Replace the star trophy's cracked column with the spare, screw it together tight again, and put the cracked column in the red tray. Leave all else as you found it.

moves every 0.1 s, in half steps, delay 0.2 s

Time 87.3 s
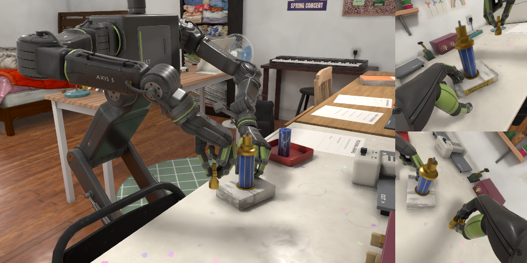C519 R506580420500600500600500504005t515536625i524555626m506556625r490542557l478541552e412522442 L530608472476587457451527583058t515490625i524417625m506416625r490460566l479460559e546561587

R513428521500464500500
R522438536500464500500
R529452550500464500500
R536466560499466502500
R540480564499466502500e547488505
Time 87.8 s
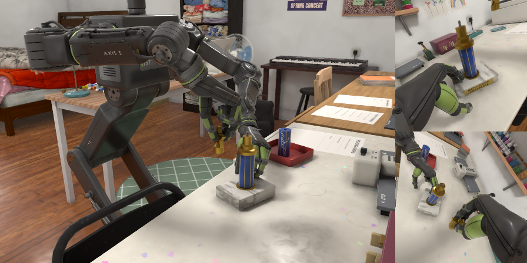C519 R511563427500600500593500537005t515536625i525554626m507556625r490542556l478542551e420519442 L530608472476587457451527583058t515490625i524417625m506416625r490460566l479460559e546561587

R541488567500464500500 Lm500499500
R541496567500466500500
R541502567500466500500
R537502562500466500500
R532504555500464500500 Lm500500501
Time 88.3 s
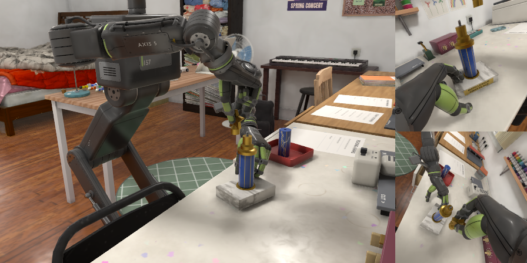C519 R522561444500600500576500564005t515536625i525554626m507556625r490542556l478542551e433518444 L530609472476587457451527583058t515490625i524417625m507416625r490460566l479460559e545561587

R524502543500468500500 Lm500500502
R516500531501474498500
R509500518501482498500 Lm499500502
R504500508500492500500
R500498503
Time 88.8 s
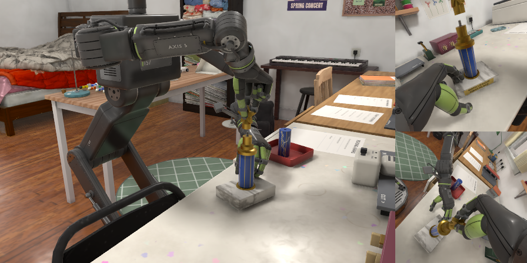C519 R528562454500600500557500582005t515536625i525554626m507556625r490542556l478542551e444519447 L531608472476587457451527583058t515490625i524417625m507417625r490460566l479460559e546561587

hold
hold
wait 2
R497498500e500494500
Re500492500
Lm499499500
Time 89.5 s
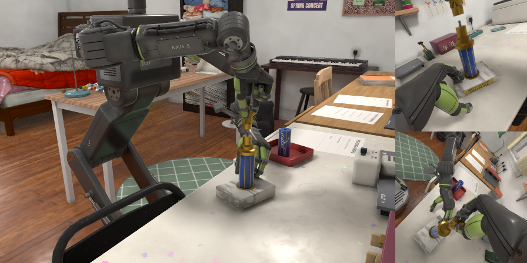C519 R528562454500600500556500583005t515536625i525554626m507556625r490542556l478542551e445519447 L531608472476587457451527583058t515490625i524417625m506417626r490460566l479460559e545561587

Rt503513496r500501499
hold
R502500501500498500500 Lm499500501
R503504503503488500500
R503510503503480500500
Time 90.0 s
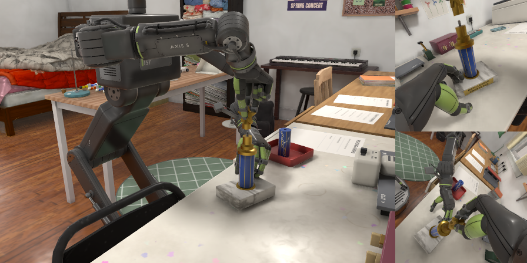C519 R528562454500600500556500583005t515535625i525554626m507556625r490543556l478542551e445518447 L530608472476587457451527583058t515490625i524417625m506416625r490460566l479460559e545561587

R502508504503484500500
hold
hold
hold
hold
